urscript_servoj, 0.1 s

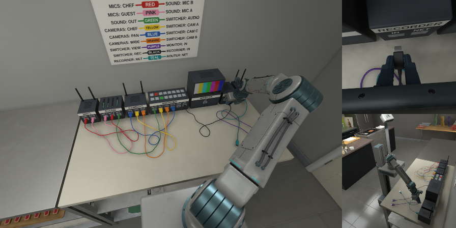R joints 59 58 34 80 -26 29 -22, 631 -383 61, 42 -2 -91, -3 -100 1, 16. Torso joints 587. Base. Camera 3 134 738, 66 -13 -74, -20 -98 0
servoj([1.0308, 1.0193, 0.6000, 1.3969, -0.4524, 0.5022, -0.3823])
rq_move(218)
set_torso([0.587])
set_base([0.000, 0.000, 0.0000])

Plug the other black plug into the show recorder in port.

servoj([1.0154, 1.0400, 0.5988, 1.3672, -0.4565, 0.5103, -0.3895])
rq_move(255)
set_base([0.000, 0.000, 0.0001])
